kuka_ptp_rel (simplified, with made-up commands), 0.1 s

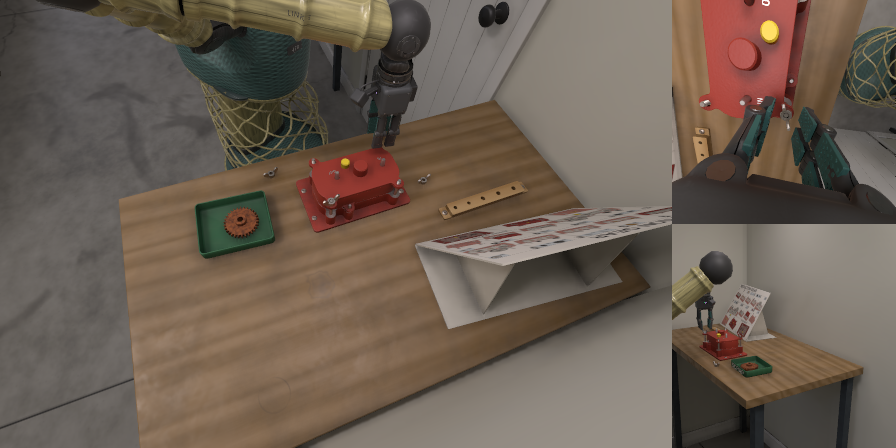R joints 142 38 47 108 -54 -76 -5, 679 -183 127, 0 0 -100, -81 58 0, 34. Torso joints 433. Base. Camera 941 -649 672, -29 36 -88, 74 67 4

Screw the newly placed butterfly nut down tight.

PTP_REL {A1 -0.21, A2 0.23, A3 0.46, A4 0.18, A5 -0.30, A6 -0.25, A7 -3.14}
